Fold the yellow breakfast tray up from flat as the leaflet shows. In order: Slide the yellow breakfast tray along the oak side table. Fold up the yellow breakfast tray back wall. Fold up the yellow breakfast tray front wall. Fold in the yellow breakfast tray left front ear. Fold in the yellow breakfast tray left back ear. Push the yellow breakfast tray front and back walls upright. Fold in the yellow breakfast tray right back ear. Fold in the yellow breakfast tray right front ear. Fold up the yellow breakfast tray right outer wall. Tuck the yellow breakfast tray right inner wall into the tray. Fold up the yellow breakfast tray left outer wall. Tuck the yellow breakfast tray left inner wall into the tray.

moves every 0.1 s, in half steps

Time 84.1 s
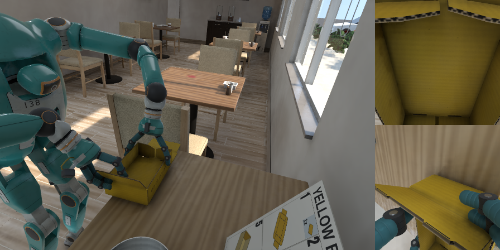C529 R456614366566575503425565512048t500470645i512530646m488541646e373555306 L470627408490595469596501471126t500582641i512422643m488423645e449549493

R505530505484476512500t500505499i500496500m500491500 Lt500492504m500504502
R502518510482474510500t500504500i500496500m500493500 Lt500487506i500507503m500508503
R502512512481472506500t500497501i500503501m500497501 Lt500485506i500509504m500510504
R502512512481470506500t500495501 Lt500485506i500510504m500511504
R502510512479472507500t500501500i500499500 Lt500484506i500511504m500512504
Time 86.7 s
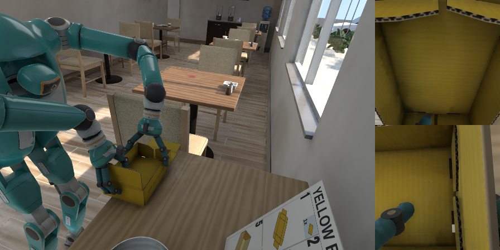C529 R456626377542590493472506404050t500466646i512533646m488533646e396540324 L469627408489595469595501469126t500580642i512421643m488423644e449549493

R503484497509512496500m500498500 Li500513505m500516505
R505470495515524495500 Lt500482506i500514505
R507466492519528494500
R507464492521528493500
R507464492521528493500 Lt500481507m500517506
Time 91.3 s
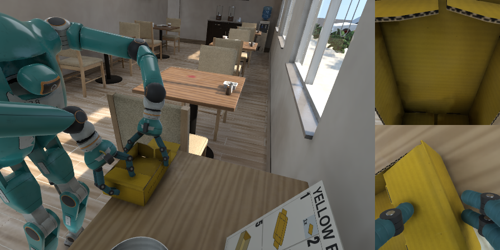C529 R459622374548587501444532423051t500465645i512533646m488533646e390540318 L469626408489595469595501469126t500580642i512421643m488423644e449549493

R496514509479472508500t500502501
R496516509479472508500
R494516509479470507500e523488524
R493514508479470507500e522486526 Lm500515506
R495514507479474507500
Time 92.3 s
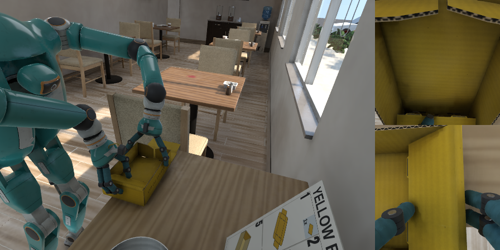C529 R457626377542590494473507404051t500466646i512534647m488534647e397536325 L469627408489594469595501469126t500580642i512421643m488422644e449549493

R498510498498502500500t500507498i500495499m500495499 Lt500483506i500513505m500518505
R497514497496502501500 Lt500481507i500515506m500519506
R495516495496502501500
R494518493496502501500i500497500m500497500
R494518493496504501500t500504500 Lt500480507
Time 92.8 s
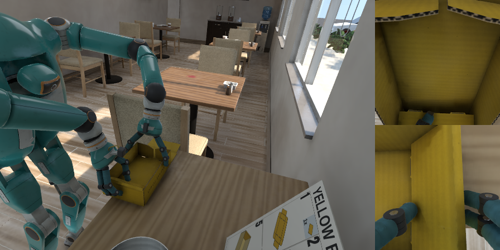C529 R457628376542590491472504404044t500470644i512531646m488531646e398538326 L469627408489594469595501469126t500580642i512421643m488423644e449549493

R496518493494504499500 Lt500481507
R496518493
R496516493496502501500t500504500i500497500m500497500
R496510493t500504500i500497500m500497500
R499506494498502500500t500504500i500497500m500497500 Lt500482507i500513505m500518506
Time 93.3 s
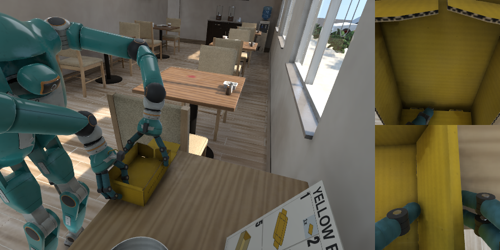C529 R456631375542590488471501404037t500474645i512528646m488528646e399540327 L469627408489594469595501469126t500580642i512421643m488423644e449549492

Rt500504500i500497500m500497500
Rt500505499i500497500m500497500
Ri500497500m500497500
Rt500505499i500497500m500497500
R500502498t500506499i500497500m500497500 Lt500483506m500517506
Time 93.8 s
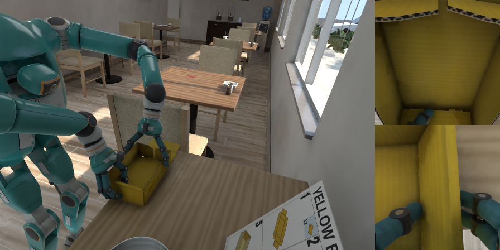C529 R456632375542590487470500404032t500476645i512525646m488525646e399540327 L469626408489594469595501469126t500580642i512421643m488423644e449549492

Rt500507498i500496499m500496499
Rt500508498i500495499m500495499 Li500512505
Rt500509498i500495499m500494499 Li500513505
Rt500509498i500494499m500494499 Lt500482506m500518506
Rt500509497i500493498m500493498 Li500514505
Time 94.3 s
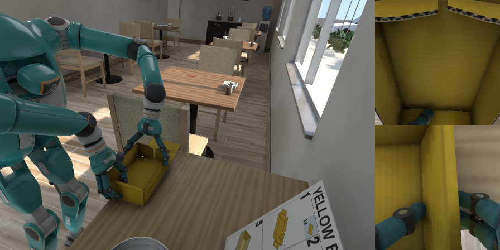C529 R456632374542590487470500405025t500480644i512523646m488523646e399541327 L469626408489595469595501469126t500580642i512421643m488422644e449549493

Rt500509497i500492498m500492498
R500500500t500509497i500491498m500491498
R500500498t500509498i500491498m500491498
R499500496t500509497i500490497m500490497
R499500496t500510496i500490497m500490497
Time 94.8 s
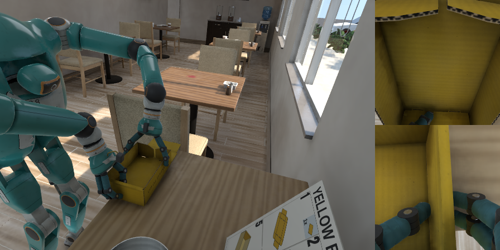C529 R456632373542590487470500405016t500486643i512518645m488518645e398541327 L469626408489594469595501469126t500580642i512421643m488422644e449549493

R499498496t500510496i500490497m500489497
R499498496t500510496i500490497
Rt500510496i500490497m500490497
R500500498t500510496i500490497m500490497
Rt500510496i500490497m500489497
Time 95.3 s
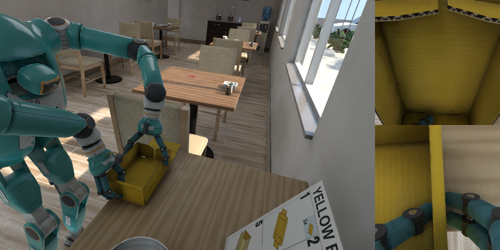C529 R456632372542590487470500405005t500491642i512513644m488513644e398540326 L469626408489594469595501469126t500580642i512421643m488422644e449549493

R502498500t500511496i500489497
Rt500512495i500488496m500488496 Lt500484506i500512505
R500498500t500514494i500487496m500487495
Rt500515493i500486495m500485494 Lt500488505i500509504m500513505
R500500500t500512495i500489496m500489496 L502498498t500496502i500503502m500504502
Rt500506498i500494498m500493498 L506490499500498500500t500501500i500499500m500499500
Rt500503499i500496499m500496499 L506470499t500502499i500499499m500498499
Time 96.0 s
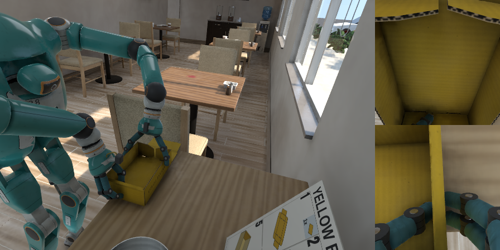C529 R456632372542590487470500405005t500491644i512512645m488512645e398540326 L469626408489594469595501469126t500581641i512419642m488421644e449549493

Rt500502499 L504450499t500503498i500498498m500497498
Rt500502499i500496499m500497499 L500442500t500503497i500496497m500496497
Rt500503499m500496499 L498446500t500512491i500486491m500487491
L500468502i500488493m500488492
Ri500497499m500497499 L500490500t500509494i500492495
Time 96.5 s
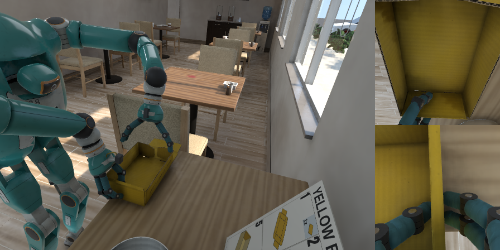C529 R456632372542590487470500405006t500489644i512512646m488512646e398540326 L470613408490594469595500470126t500591634i512409636m488410637e449542495

Lm500496497
Lm500498498
Rt500503499
L500500500
L498498500
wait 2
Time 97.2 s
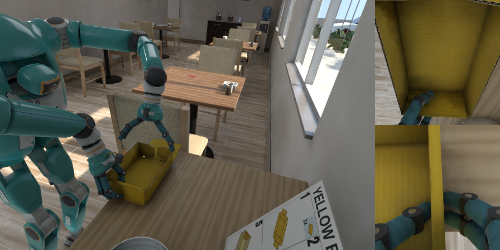C529 R456632372542590487470500405006t500489645i512512646m488512646e398540326 L470612408490594469595500470126t500596631i512406634m488407634e449542495

hold
L503498495494512493500t500492506i500508505m500509506
L504496491487524486500t500488509i500512508m500513509
L506494491485528485500t500489508
L506494491484528483500t500489508i500512508m500511508
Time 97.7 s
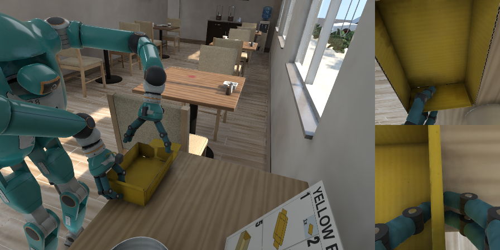C529 R456632372542590487470500405006t500489645i512512646m488512646e398540326 L471611406492592462588488454126t500585640i512417641m488418642e449543496

L506494489484530483500t500489506i500511506m500511505
L506496489485530485500t500489505i500512505m500513504
L506496491485528485500t500490502i500512502m500513501
L506496491485528485500t500494501i500511501m500513501
L506494491485528485500t500496500i500512500m500512500
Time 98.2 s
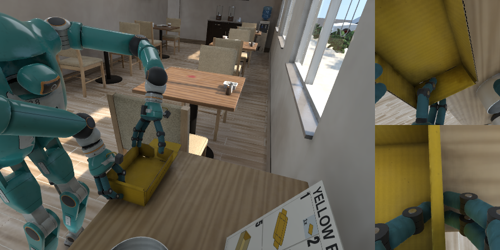C529 R456632372542590487470500405006t500489645i512512646m488512646e398540326 L472610402493587451569469435117t500570645i512435647m488438647e448546500

L506494491485528485500t500495500i500511500m500512500
L506496491485528485500t500490500i500511500m500512500
L506496491485528485500t500490500i500511500m500512500
L506494489485528485500t500490500i500511500m500512500
L506496489485528485500t500491500i500511500m500512500
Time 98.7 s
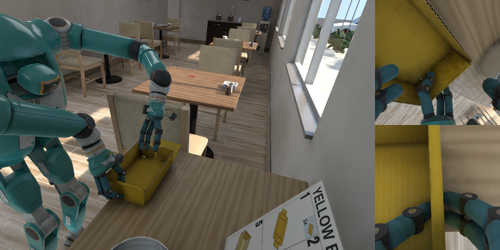C529 R456632372542590487470500405006t500489645i512512646m488512646e398540326 L474608399490580441544450425086t500557646i512452647m488456647e447551501

L506496489485528485500t500491500i500512500m500512500
L506496491485528485500t500491500i500512500m500512500
L506496491485530485500t500490500i500512500m500512500
L508496490484530483500t500490500i500512500m500512500
L508494488482528483500t500490500i500512500m500512500
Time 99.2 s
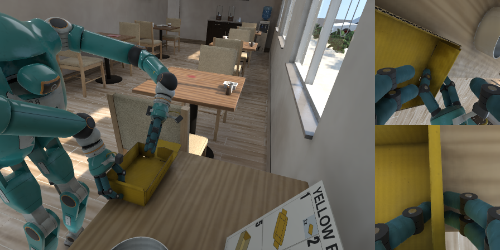C529 R456632372542590487470500405006t500489645i512512646m488512646e398540326 L475607396483572433514434426054t500543646i512470647m488473647e446557500

L506496489483528485500t500489500i500512500m500512500
L505498485485526487500t500488500i500513500m500512500
L501502475483524489500t500488500i500513500m500511500
L491512449481512498500t500487500i500511500m500506500
L481524422479502507500t500487500i500506500m500505500
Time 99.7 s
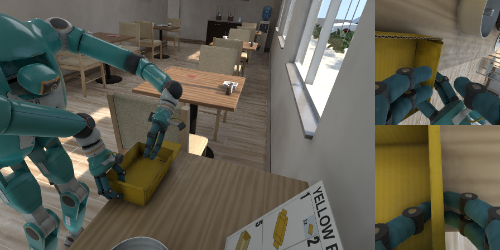C529 R456632372542590487470500405006t500489645i512512646m488512646e398540326 L474608386475562425496422437020t500524646i512487647m488488647e445564492

L476526413479498508500t500487500i500504500
L476526417481496508500t500497499i500503499m500503499
L478524425487496505500t500491496i500509497m500508497
L479524437493498504500t500496499i500501499m500501499
L489520466t500491497i500505498m500505498
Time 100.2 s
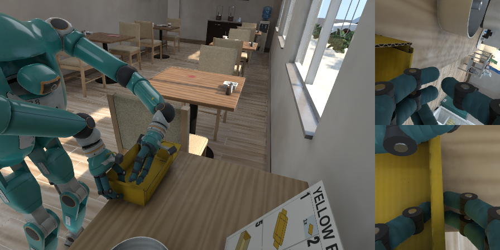C529 R456632372542590487470500405006t500489645i512512646m488512646e398540326 L468615366473550418502415448002t500512644i512493645m488493645e440573475

L498520490t500486495i500509496m500509496
L503518503t500501501i500497501m500496501
L501518506t500502502i500498501m500498501
L501518506t500505503i500493502m500493502
L501518504
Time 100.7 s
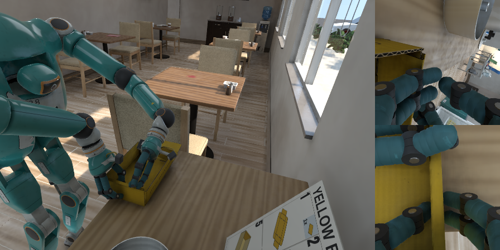C529 R456632372542590487470500405006t500489645i512512646m488512646e398540326 L468619367473550418502415448000t500510644i512497644m488494645e438575472

Li500492503m500497501
L500512502i500490504m500495502
L500512502i500488505m500494503
Li500486506m500493504
Li500485506m500492503
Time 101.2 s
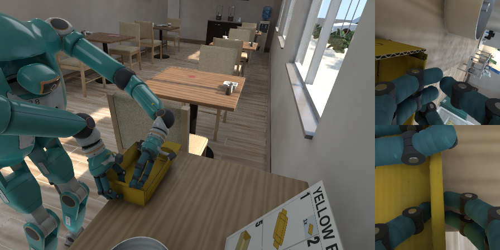C529 R456632372542590487470500405006t500489645i512512646m488512646e398540326 L468619367473550417502415448000t500511645i512497643m488494645e438575472

Li500483506m500491503
Li500482506m500491503
Li500481506m500490503
Li500480507
Rt500504499i500496499 Li500479507m500490504
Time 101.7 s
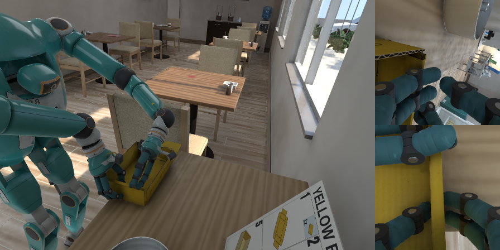C529 R456632372542590487470500405006t500489645i512512646m488512646e398540326 L468619367473549417502414448000t500511645i512495645m488492646e438575472

Rt500505498i500495498m500496498 Li500478507m500490504
Li500478506m500490503
Rt500506498m500496499 Li500477506
L500520502
L500522502i500476505
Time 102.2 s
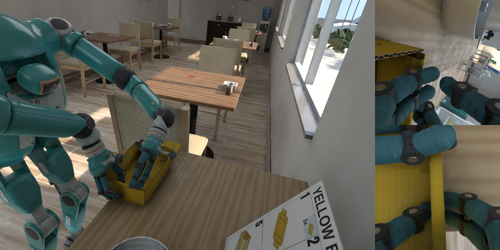C529 R456632372542590487470500405006t500489645i512512646m488512646e398540326 L468618367473549417502414448002t500511645i512494646m488491647e438575472

Ri500495498 Li500475505m500490502
L500522502502500500500i500474506
Li500473506m500490503
hold
Li500472506
L500524502i500471506m500490503
L500526502i500471506
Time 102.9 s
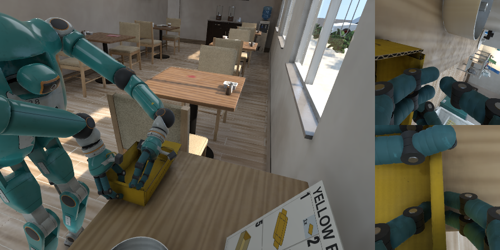C529 R456632372542590487470500405006t500489645i512512646m488512646e398540326 L468618367473549417501414449002t500511645i512494645m488490646e438575472

Li500470506
Li500469506
Li500468506
hold
Rt500504498i500496499m500497499 L501526504i500467506m500490503
Rt500501500i500499500m500499500 Li500466506
Rt500499500i500501500m500501500 Li500466506
Rt500498500i500502500m500502500 Li500465506
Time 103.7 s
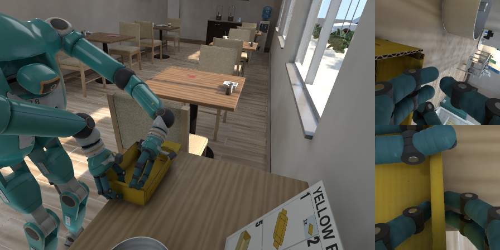C529 R455632372542590487470500405008t500488646i512513646m488513646e398540326 L468618367473549417501414449002t500511645i512493646m488490647e438575472

Rt500497500i500503500m500504500 Li500465506
Rt500495500i500505500m500505500 Li500464506m500490503
Rt500491500i500507500m500506500
Ri500505500 Li500463506
Rm500503500 Li500463506m500491503
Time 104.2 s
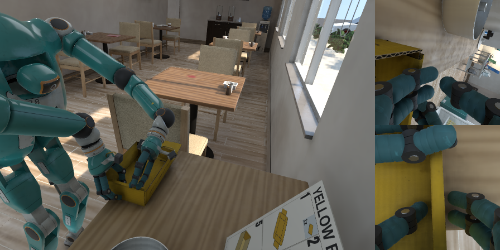C529 R455632372542590487470500405023t500480646i512520646m488519646e398540326 L468618367473549417501414449003t500511645i512492646m488489647e438575472

Li500462506
R502492500500500502500
R500460500502502512500 Li500462506
R498430500506502519500 Li500461506m500492503
R498416500508500521500
